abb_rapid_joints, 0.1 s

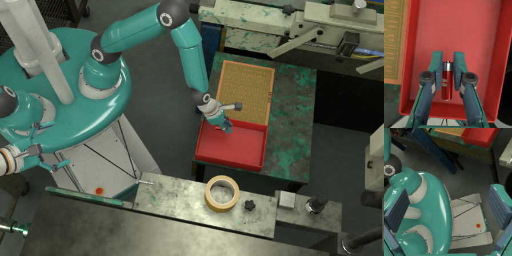R joints -3 6 98 37 84 110, 387 -85 1207, -12 83 -54, 90 -14 -42, 96. L joints 26 28 120 70 -26 124, 473 451 838, 35 36 -87, 77 -63 5, 13. Torso joints 527. Camera 918 -44 2180, -35 26 -90, 55 83 2
T_ROB_R: MoveAbsJ [-3.5,5.9,97.6,37.4,84.1,110.1], vmax, fine, tool0;
T_ROB_R: g_MoveTo 96.0;
T_ROB_L: MoveAbsJ [26.2,28.2,120.5,70.2,-26.0,124.0], vmax, fine, tool0;
T_ROB_L: g_MoveTo 13.0;
Set_torso [526.8];

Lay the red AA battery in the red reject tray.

T_ROB_L: MoveAbsJ [27.4,30.8,120.3,63.7,-26.4,129.3], vmax, fine, tool0;
T_ROB_L: g_MoveTo 0.5;
